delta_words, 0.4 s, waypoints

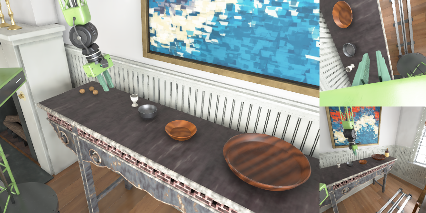R -215 444 951, 31 95 -2, -59 18 -79, 19. Base. Camera 688, 0 48 87, 100 1 0

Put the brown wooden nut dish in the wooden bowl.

R right 121 down 96 near 6 tipaway 6 cw 15 tipright 10 B500500500
